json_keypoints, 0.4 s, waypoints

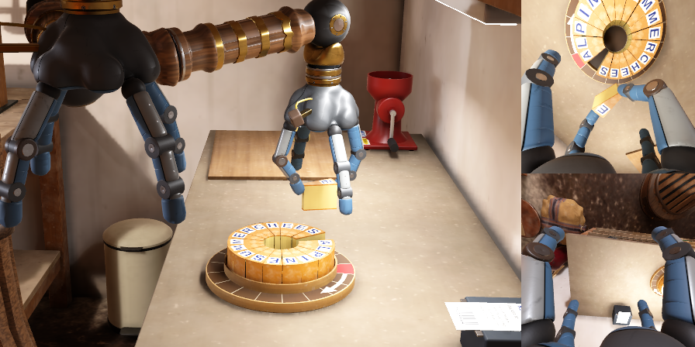R 757 -201 310, 0 0 -100, 0 100 0, 195, tips 0 -110 179, 109 0 179, 0 109 179, -109 0 179. L 647 361 141, -1 1 -100, -54 -84 -1, 55, tips 0 37 179, 116 0 177, 0 -37 179, -116 0 177. Base. Camera 1370 -680 573, -60 73 -31, 77 64 1
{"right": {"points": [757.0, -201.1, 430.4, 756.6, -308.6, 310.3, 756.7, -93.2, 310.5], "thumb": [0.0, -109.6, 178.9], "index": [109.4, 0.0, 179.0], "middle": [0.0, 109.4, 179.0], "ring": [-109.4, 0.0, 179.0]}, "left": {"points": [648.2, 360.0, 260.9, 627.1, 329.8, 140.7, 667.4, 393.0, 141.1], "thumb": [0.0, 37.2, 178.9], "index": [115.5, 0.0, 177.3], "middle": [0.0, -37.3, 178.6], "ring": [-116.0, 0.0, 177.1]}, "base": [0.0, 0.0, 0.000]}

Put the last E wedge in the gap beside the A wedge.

{"right": {"points": [756.9, -201.2, 430.3, 756.7, -308.8, 310.2, 756.7, -93.4, 310.4]}, "left": {"points": [686.7, 304.2, 248.0, 671.3, 279.2, 127.8, 702.0, 331.1, 128.2], "thumb": [0.0, 28.6, 175.8], "index": [116.1, 0.0, 177.0], "middle": [0.0, -25.7, 174.0], "ring": [-116.6, 0.0, 176.7]}}
